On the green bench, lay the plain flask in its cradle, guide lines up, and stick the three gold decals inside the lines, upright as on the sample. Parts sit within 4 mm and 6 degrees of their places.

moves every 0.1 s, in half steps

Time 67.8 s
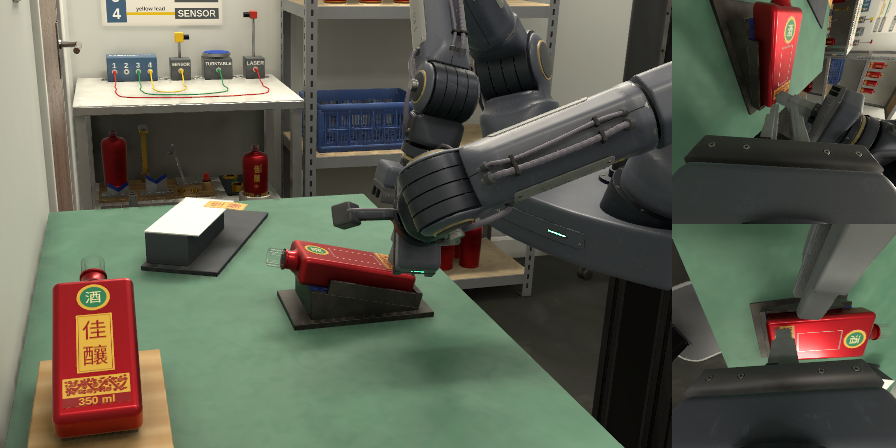C519 R522602511477597494406476474000e534495574 L521590497490553584501416554022e600530455

R506440528 L424440481505480498500
R500430549 L412442496505478498500e455506517
R491430567 L408444510506478496500
R486438582 L410448528506478496500
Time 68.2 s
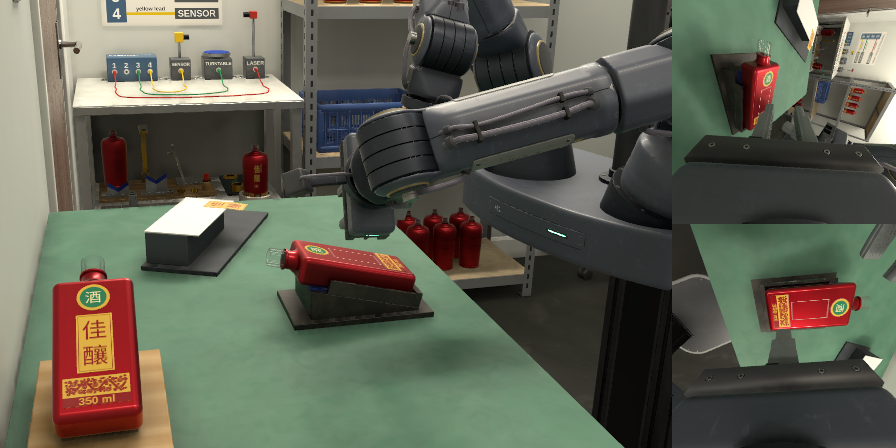C519 R522588522477597494406476474000e536485587 L503578496479550584491414550029e592530458

R478446590 L411452541506478496500
R474452595 L417458554507478498500
R473456599 L421464566507478498500
R473460599 L428474575508478497500
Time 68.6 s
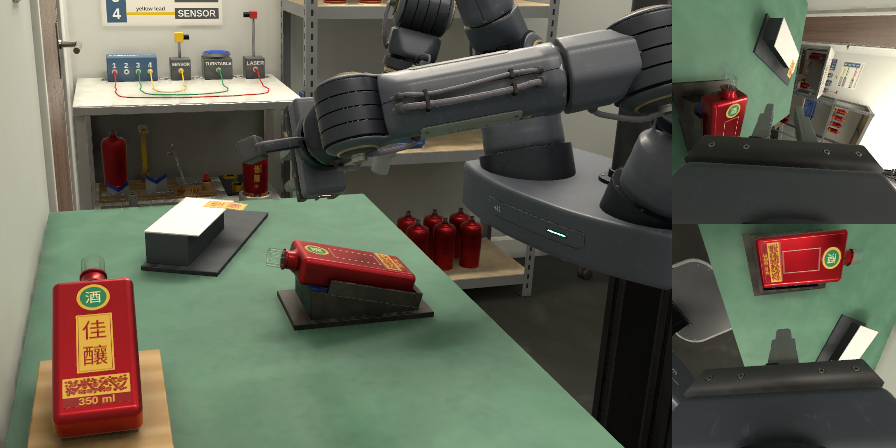C519 R516578542477597493407476474000e539478607 L485569507468547582482412543029e582528465

R472462601 L433482586510478497500
R469464602499500502500 L441492591510478497500
R469466602 L451498595510478497500
R469468602 L460508598510478497500
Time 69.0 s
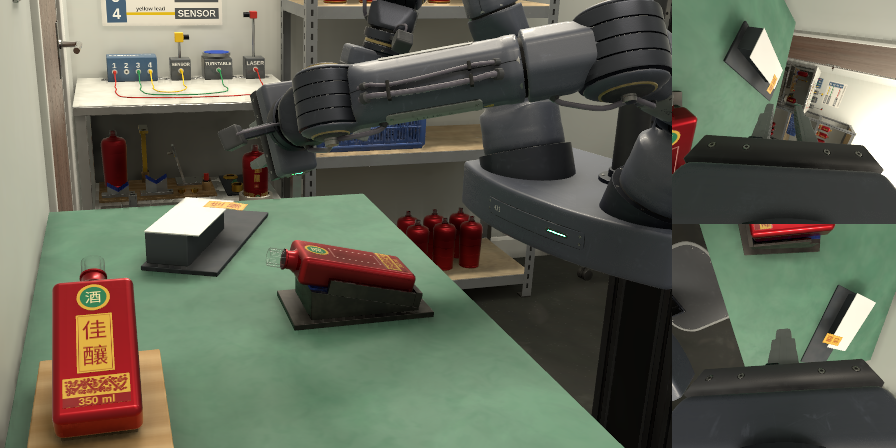C519 R510571563476597493407475474000e547473628 L473568527456542579473410533029e576526470

R470468600 L471520598510478497500e477512515
R468468599 L479530599511478498500
R468468599 L488536598511478498500
R472468596 L498544595511480498500
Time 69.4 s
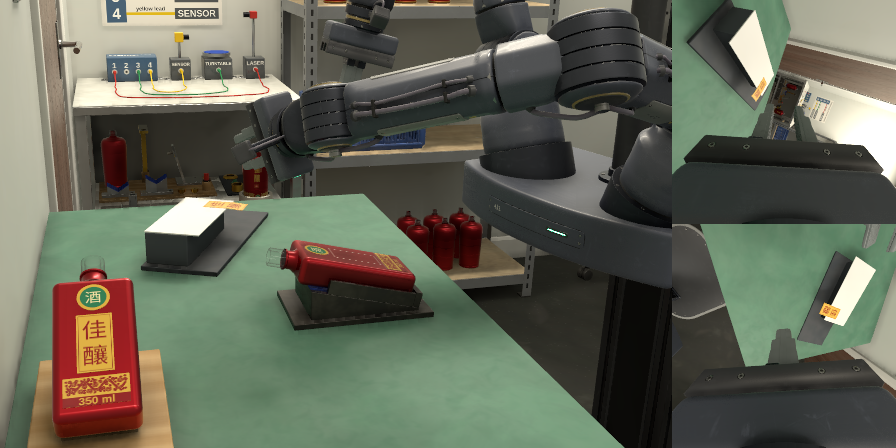C519 R503564583477597493407476474000e559472641 L468574547445537575467408521029e570529474

R475468587 L507548588511480500500
R481474567 L513554582511480498500
R488482543 L516552570511482498500
R497490520 L515542551509486499500
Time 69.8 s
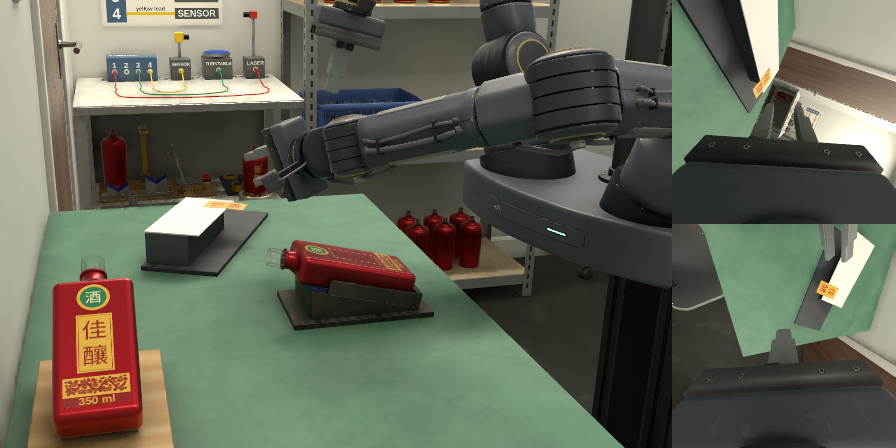C519 R499560596477597493407475474000e568472646 L470586563436532570463407509029e566539476

L512528535506492500500
R502498501 L509512516502496501500
L504502506
hold
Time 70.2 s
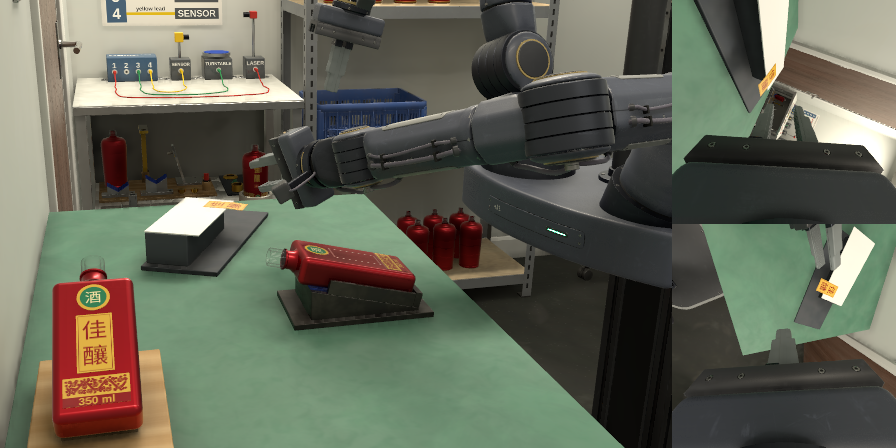C519 R499560596477597493407476474000e569472646 L471588567434531569463407507029e565546476

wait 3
L503498499
R503500497 L503500497
hold
hold
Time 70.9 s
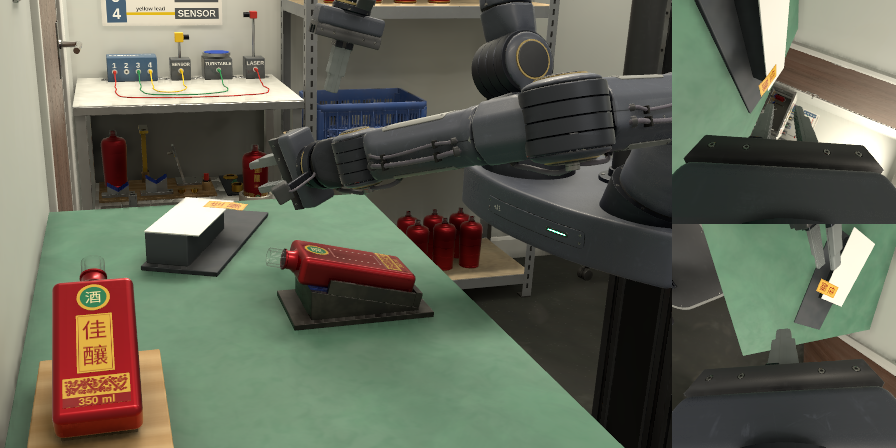C519 R499560596477597493407476474000e568472646 L471589566434531569463407507029e565546476

hold
L501508503
L499522504
L495542507502498501500
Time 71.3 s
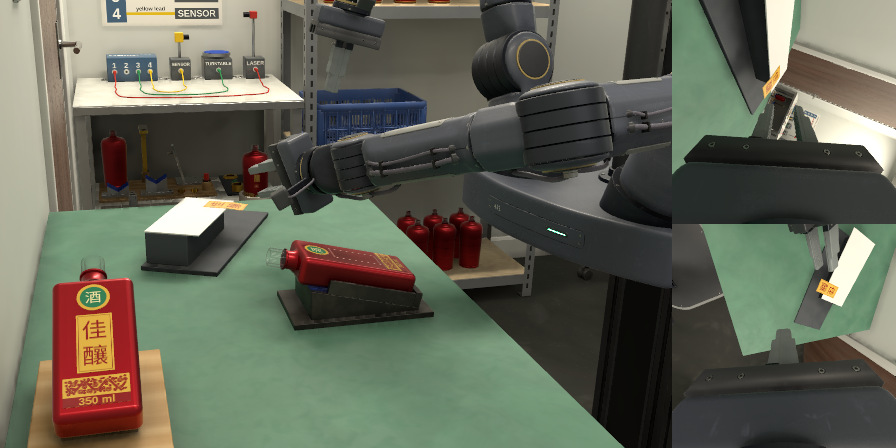C519 R499560596477597493407475474000e568472646 L471591567434531569463407507029e565548476

L492556510
L483556517
L476546523499498502500
L474526529
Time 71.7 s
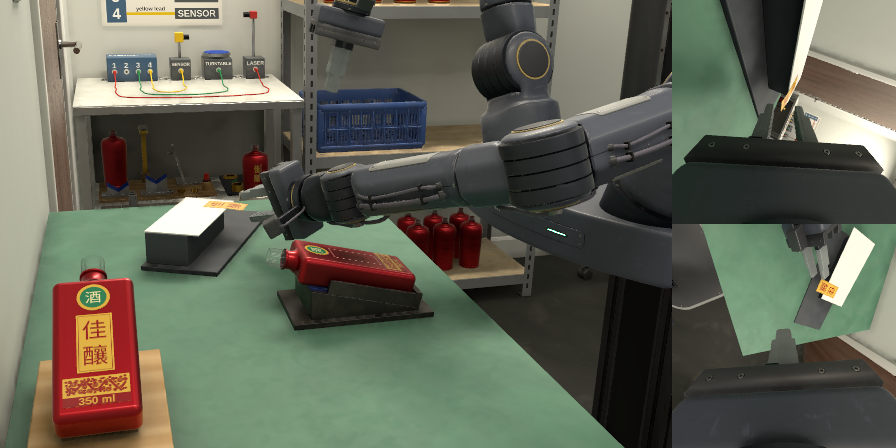C519 R499560596477597493407476474000e568472646 L467603571433530568464407506029e562560480

L474512529
L476502523
L485500518
L491498512
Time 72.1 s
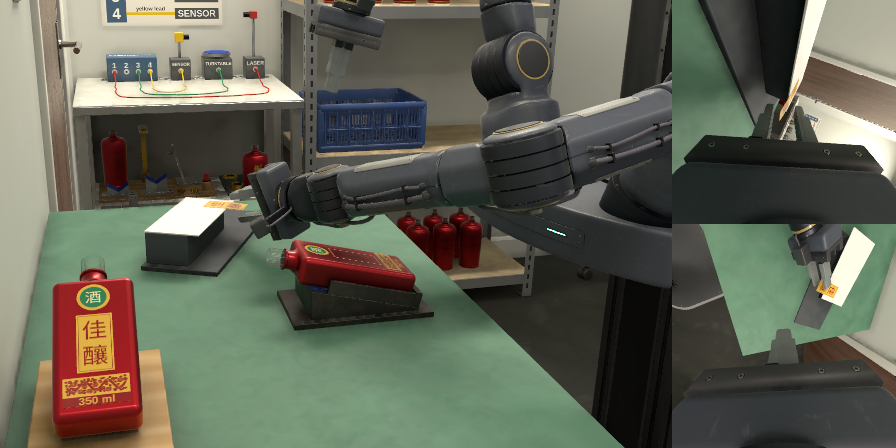C519 R499560596477597493407475474000e568472646 L462604575433530568464407506029e558562486

L495498507
hold
hold
L503496499500500500471
hold
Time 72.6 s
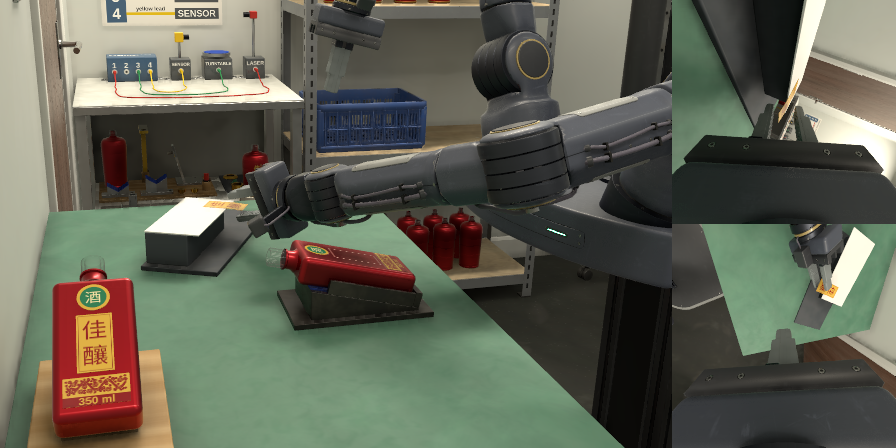C519 R499560596477597493407476474000e568472646 L461604576433530568464407506029e557562487

hold
hold
hold
hold
